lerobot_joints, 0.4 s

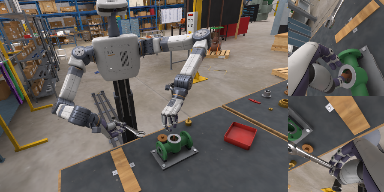R joints 41 25 -35 86 85 -99 107, 502 -51 1028, -40 90 -18, 6 -17 -98, 0, tips 15 39 124, 24 53 125, 5 54 124, -10 43 56, -22 42 51. L joints 102 49 -125 102 93 -22 -23, 573 170 1014, 25 6 -97, -36 93 -4, 21, tips 15 -29 124, 24 -64 125, 6 -65 125, -10 -40 65, -21 -39 59. Torso joints 809. Base. Camera 1121 -59 1492, -87 17 -45, 24 97 -9
{"right_j1.pos": 40.7, "right_j2.pos": 25.3, "right_j3.pos": -34.8, "right_j4.pos": 86.0, "right_j5.pos": 85.1, "right_j6.pos": -99.0, "right_j7.pos": 107.3, "right_grip.pos": 0, "right_thumb_x.pos": 14.6, "right_thumb_y.pos": 39.4, "right_thumb_z.pos": 123.8, "right_index_x.pos": 24.2, "right_index_y.pos": 53.2, "right_index_z.pos": 125.2, "right_middle_x.pos": 4.9, "right_middle_y.pos": 54.1, "right_middle_z.pos": 124.3, "right_ring_x.pos": -9.9, "right_ring_y.pos": 43.3, "right_ring_z.pos": 56.0, "right_little_x.pos": -21.9, "right_little_y.pos": 41.5, "right_little_z.pos": 50.8, "left_j1.pos": 101.7, "left_j2.pos": 48.8, "left_j3.pos": -124.7, "left_j4.pos": 102.3, "left_j5.pos": 93.3, "left_j6.pos": -21.8, "left_j7.pos": -23.3, "left_grip.pos": 22, "left_thumb_x.pos": 15.1, "left_thumb_y.pos": -28.9, "left_thumb_z.pos": 124.0, "left_index_x.pos": 23.6, "left_index_y.pos": -64.3, "left_index_z.pos": 124.9, "left_middle_x.pos": 6.1, "left_middle_y.pos": -65.0, "left_middle_z.pos": 124.8, "left_ring_x.pos": -9.9, "left_ring_y.pos": -40.3, "left_ring_z.pos": 65.3, "left_little_x.pos": -21.4, "left_little_y.pos": -39.0, "left_little_z.pos": 59.1, "t1.pos": 809.0, "forward.pos": 0.0, "left.pos": 0.0, "turn_left.pos": 0.0}

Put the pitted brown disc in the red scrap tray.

{"right_j1.pos": 40.8, "right_j2.pos": 25.4, "right_j3.pos": -34.7, "right_j4.pos": 86.3, "right_j5.pos": 85.2, "right_j6.pos": -99.1, "right_j7.pos": 107.5, "right_grip.pos": 0, "right_thumb_x.pos": 23.5, "right_thumb_y.pos": 83.4, "right_thumb_z.pos": 95.8, "right_index_x.pos": 17.5, "right_index_y.pos": 28.8, "right_index_z.pos": 111.4, "right_middle_x.pos": 4.8, "right_middle_y.pos": 33.6, "right_middle_z.pos": 111.6, "right_ring_x.pos": -10.0, "right_ring_y.pos": 43.1, "right_ring_z.pos": 55.9, "right_little_x.pos": -21.3, "right_little_y.pos": 41.6, "right_little_z.pos": 51.5, "left_j1.pos": 93.8, "left_j2.pos": 49.1, "left_j3.pos": -114.0, "left_j4.pos": 95.0, "left_j5.pos": 111.6, "left_j6.pos": -30.8, "left_j7.pos": -56.4, "left_grip.pos": 24, "left_thumb_x.pos": 15.1, "left_thumb_y.pos": -27.6, "left_thumb_z.pos": 124.2, "left_index_x.pos": 23.6, "left_index_y.pos": -65.8, "left_index_z.pos": 125.2, "left_middle_x.pos": 6.1, "left_middle_y.pos": -66.4, "left_middle_z.pos": 125.1, "left_ring_x.pos": -10.0, "left_ring_y.pos": -40.1, "left_ring_z.pos": 65.9, "left_little_x.pos": -21.4, "left_little_y.pos": -39.0, "left_little_z.pos": 60.2, "t1.pos": 807.0, "forward.pos": -0.2, "left.pos": 0.0, "turn_left.pos": 0.0}
